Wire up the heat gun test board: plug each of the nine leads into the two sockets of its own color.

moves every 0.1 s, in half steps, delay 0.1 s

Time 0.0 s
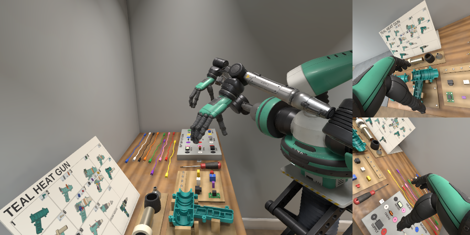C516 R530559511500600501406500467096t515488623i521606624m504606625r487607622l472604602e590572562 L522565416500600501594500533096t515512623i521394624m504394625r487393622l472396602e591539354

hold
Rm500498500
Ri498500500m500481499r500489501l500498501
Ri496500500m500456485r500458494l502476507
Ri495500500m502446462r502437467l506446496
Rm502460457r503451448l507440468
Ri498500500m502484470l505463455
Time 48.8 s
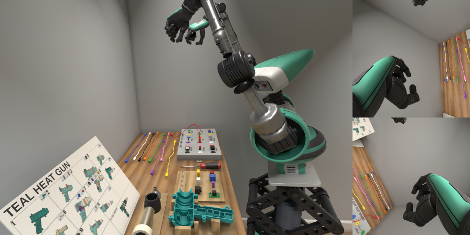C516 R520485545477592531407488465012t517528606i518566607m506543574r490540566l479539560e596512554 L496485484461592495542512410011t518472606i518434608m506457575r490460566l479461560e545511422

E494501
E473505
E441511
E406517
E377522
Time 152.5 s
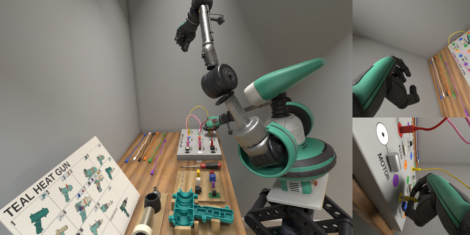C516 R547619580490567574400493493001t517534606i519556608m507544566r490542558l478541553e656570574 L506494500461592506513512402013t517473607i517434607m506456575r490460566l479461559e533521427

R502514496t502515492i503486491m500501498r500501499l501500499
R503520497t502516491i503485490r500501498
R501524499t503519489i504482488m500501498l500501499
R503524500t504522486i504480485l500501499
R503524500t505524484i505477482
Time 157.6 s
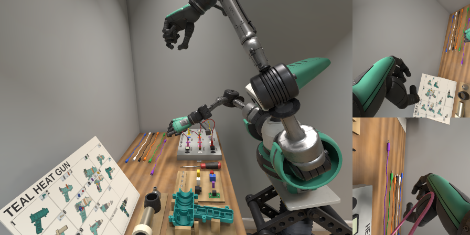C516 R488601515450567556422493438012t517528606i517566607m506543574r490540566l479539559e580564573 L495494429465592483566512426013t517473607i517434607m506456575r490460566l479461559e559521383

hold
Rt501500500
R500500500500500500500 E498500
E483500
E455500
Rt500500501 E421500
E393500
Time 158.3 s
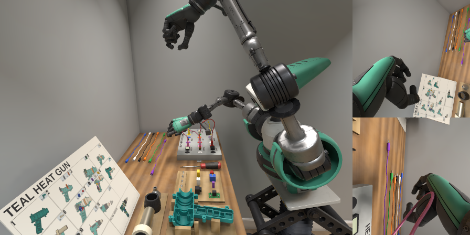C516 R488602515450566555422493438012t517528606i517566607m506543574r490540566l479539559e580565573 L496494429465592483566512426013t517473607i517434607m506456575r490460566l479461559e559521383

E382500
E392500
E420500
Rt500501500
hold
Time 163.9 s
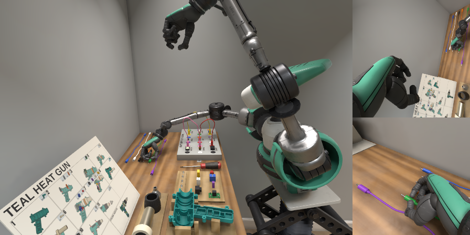C516 R455633506505588453401499488000t517535606i519554608m506543574r490540566l479539559e557581561 L496494429465592483566512426013t517473607i517434607m506456575r490460566l479461559e559521383

R500470500t500502499i500498498m500500498r500500498l500500499
R501458499t500504499i500496498m500500497r500500497l500500497
R503450500t500499501i500501501m500500499r500500499l501500500
R503458500t500503501i500499501m500500502r500500502l500500502
Rt500504501l500500502
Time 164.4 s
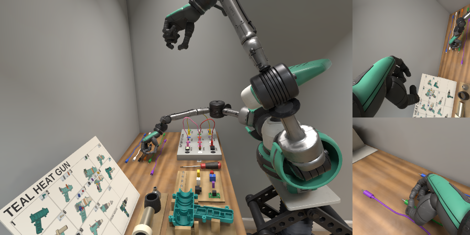C516 R456623506505588452401499489000t517537606i519553607m507543573r490540565l479539559e557577561 L496494428465592483566512426013t517473607i517434607m506456575r490460566l479461559e559521383

R500498500
Rt500502500i500499500
Rt500502499i500497499r500500499l501500499
R500488500t500500499i500500499
R501474499t500494499i499506499
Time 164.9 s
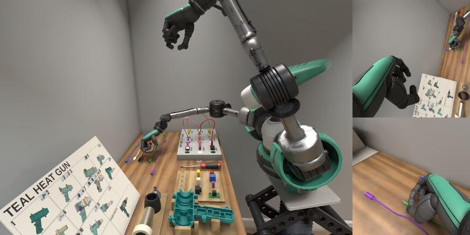C516 R456623506505588452401500488000t517540607i519552608m507543574r490540566l479539559e557577561 L495494429465592483566512426013t517473607i517434607m506456575r490460566l479461559e559521383

R501474499t500489501i498512500r500500501l500500501
Rt500489500i498512500
R500498500
hold
Ri500501500
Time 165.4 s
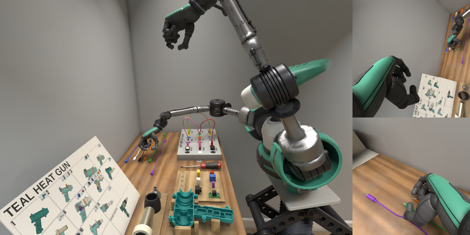C516 R456619506505588453401500488011t517528606i517565607m507543574r490540566l479539560e557576561 L496494429465592483566512426013t517473607i517434607m506456575r490460566l479461559e559521383

B497503500
B490511500
B480522500
B472530500
B468534501
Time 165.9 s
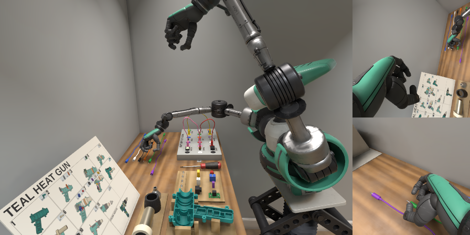C516 R461620499506588452401500488012t517528606i518566608m507543574r490540566l479539560e564576553 L501494422465592483566511426013t517473607i517434607m506456575r490460566l479461559e565521375

B468534501
B471531501
B478524500
B487514500
hold
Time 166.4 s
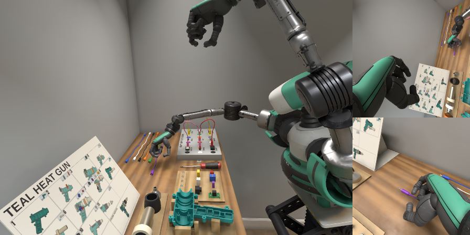C516 R474619482505588453401500488012t517528606i518566608m507543574r490540566l479539560e575576538 L514494404464592484566512426013t517473607i517434607m506456575r490460566l479461559e577521360

hold
hold
hold
hold
hold
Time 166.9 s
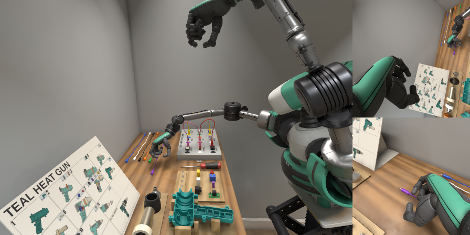C516 R473619483505588452401500488012t517528606i518566608m507543574r490540566l479539560e575576538 L513494405465592483566512426013t517473607i517434607m506456575r490460566l479461559e577521360

hold
hold
hold
hold
R493502484500514500500
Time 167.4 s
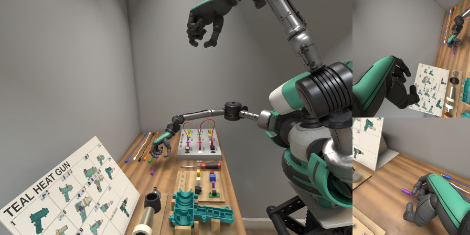C516 R473619483505588452401500488012t517528606i518566608m507543574r490540566l479539560e575576538 L513494405465592483566512426013t517473607i517434607m506456575r490460566l479461559e577521360

R486504472500526500500
R481506465500532500500
R481506468500530500500
R487504479500520500500
hold
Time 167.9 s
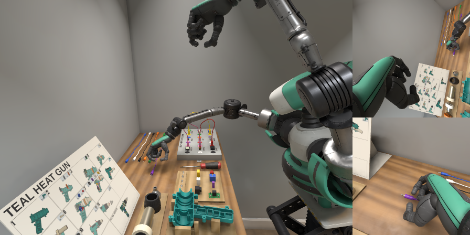C516 R469621475495588452401500510012t517528606i518566608m507543574r490540566l479539560e572572535 L513494405465592483566512426013t517473607i517434607m506456575r490460566l479461559e577521360

hold
hold
hold
hold
hold
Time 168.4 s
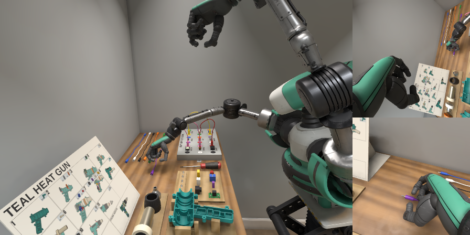C516 R469621475494588452401500511012t517528606i518566608m507543574r490540566l479539560e572572535 L513494405465592483566512426013t517473607i517434607m506456575r490460566l479461559e577521360

hold
R484524502500498500500
R467548502500496500500
R463562500
R469556500500498500500e474526475
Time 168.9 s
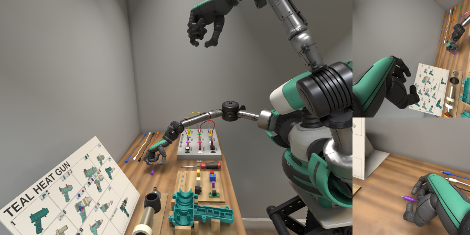C516 R465627475496588452400500509012t517528606i518566608m507543574r490540566l479539560e570575533 L514494405465592483566512426013t517473607i517434607m506456575r490460566l479461559e577521360

R483546500e486516483
R493532501
R500516500
hold
hold
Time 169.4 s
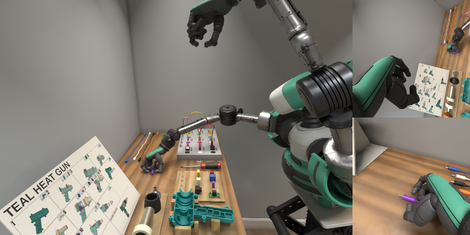C516 R462636475496588452400500509012t517528606i518566607m507543574r490540566l479539560e566579529 L514494405465592483566512426013t517473607i517434607m506456575r490460566l479461559e577520360

hold
R501504501
R501506501
hold
Rt500500501
R500506500
Ri499501501
Rt500503501i500498501
Rt499505500i500496500
R500504500t500505500i501495500
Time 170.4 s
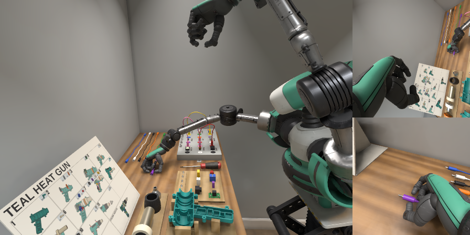C516 R462636476495588452400500509009t518530607i518564608m507543574r490540566l479539560e566579529 L514494405465592483566512426013t517473607i517434607m506456575r490460566l479461559e577521360

Ri500495500
Ri500496501
Rt499502500i500496501
Rt499502500i500495500
Rt499500500i501495500
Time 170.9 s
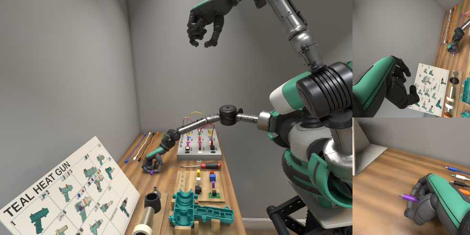C516 R461636476495588452400500509002t518534607i518558608m507543574r490540566l479539560e566579529 L514494405465592483566512426013t517473607i517434607m506456575r490460566l479461559e577521360

R503498500t500501499i500498499r500500499l500500499
R503488500t500503497i501496497m500500497r500500497l500500497
R501476499t501506496i501495496
R500464500t501503498i501497498m500500497r500500497l501500497
R500454500t500501500i500499499m500500497r500500497
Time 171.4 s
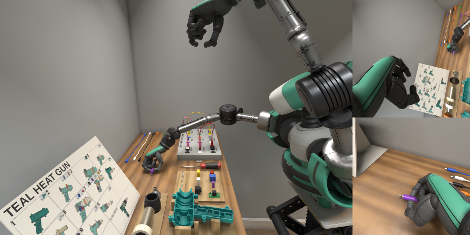C516 R462632476496588452400500509001t518534605i519557607m507543571r490540563l479539557e567578529 L513494405465592483566512426013t517473607i517434607m506456575r490460566l479461559e577521360

R501450499500498500500m500500497r500500497l501501498
R501466499m500500497l500501498
Rt500502499i501496499m500500497r500501498
hold
hold
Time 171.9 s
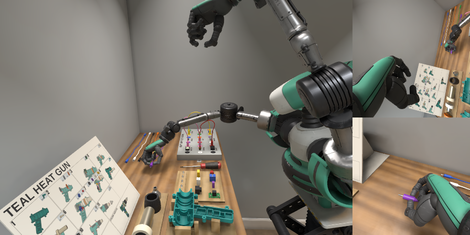C516 R462625476496588452400500508001t518534606i519557608m507544566r490541560l479540554e567576530 L513494405465592483566512426013t517473607i517434607m506456575r490460566l479461559e577521360

hold
R503468534506498500500
R508438566514496500500e516472515
R512418588517494500500m500501500r499501499l500500499e523464520
R518422585518492501500e526466520
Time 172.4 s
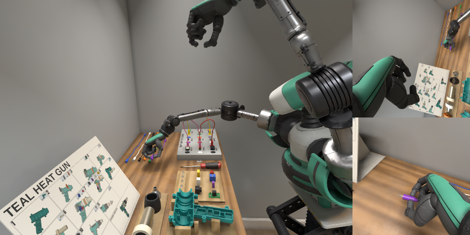C516 R462617484497591458400500506001t518534606i519557608m507544566r490541559l479540554e569573531 L513494405465592483566512426013t517473607i517434607m506456575r490460566l479461559e577521360

R523426585520492500500
R527428583521492498500
R536432583523492500500
R542434583523492500500t500503499i500496498m500500499r500501499
R549438582524490501500l500501499
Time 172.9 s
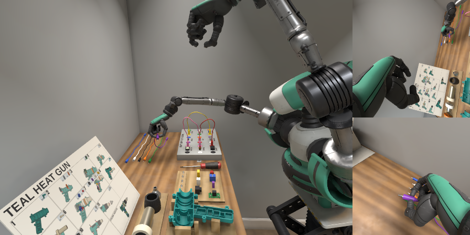C516 R470598509499597476400499499002t518534606i519557608m507544566r490542558l478540553e578565538 L513494405465592483566512426013t517473607i517434607m506456575r490460566l479461559e577521360

R556442580525490503500m500500499
R563448576525490503500m500500499r500500499e555484532
R568454576527490501500e557484531
R575460574528490503500t500504498i501495497m500500499l501500499
R581468572530490504500t500505498i501494497r500501499
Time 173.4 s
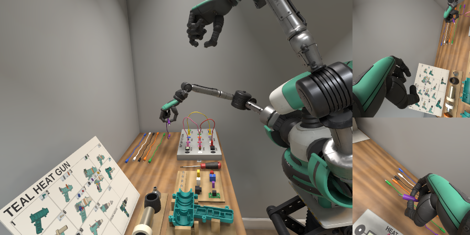C516 R486585530497600500401497490002t518534606i518557608m507544564r490542557l478541552e592562547 L513494405465592483566512426013t517473607i517434607m506456575r490460566l479461559e577520360

R588478567531488505500m500501499
R592486563531488505500t501506497i501493497r500501499
R595496560531488505500m500500499
R598506557533488507500t501507497
R599518553533488507500
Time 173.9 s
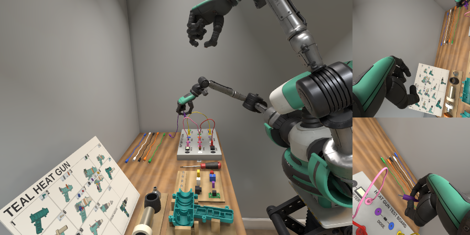C516 R510582548489596527402495478001t518534606i519556608m507545563r490543556l479541551e613571555 L513494405465592483566512426013t517473607i517434607m506456575r490460566l479461559e577520360

R599530550534490508500
R596542547534490508500e602580499
R594554545533488510500e607592488
R587570540533488510500e607594474
R577578536533488513500e607594457
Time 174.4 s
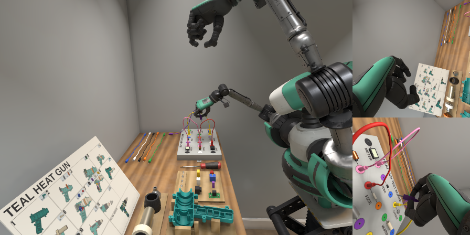C516 R533593561477582552406494467001t518534606i519556608m507545563r490543556l479541551e640593554 L513494405465592483566512426013t517473607i517434607m506456575r490460566l479461559e577521360

R562582531528490511500e599580448
R548578525524492510500e584562446
R534576520520494508500e566544450
R521560515516494507500t500504498i501496498e549532459
R511536508t500504499m500500501r500500501
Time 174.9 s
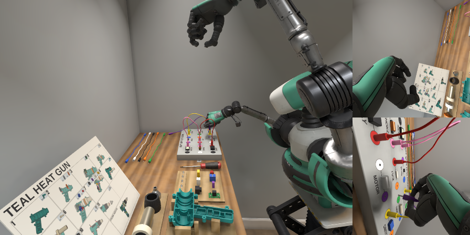C516 R545611568466568565409494459001t518534606i519556608m507545563r490543556l479541551e660608541 L514494405465592483566512426013t517473607i517434607m506456575r490460566l479461559e577521360

Rm500500502r500499501l500500501
R500502500500500500500
Rm500500502r500499501l500499501
hold
R500500500
R497512503
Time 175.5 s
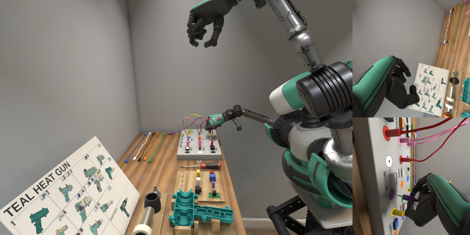C516 R545613569465567566409494458002t517534607i519556608m507545566r490542558l478540553e662609540 L513494405465592483566512426013t517473607i517434607m506456575r490460566l479461559e577521360

R494522506
R496524504
R497518500
R500512500
R501506499
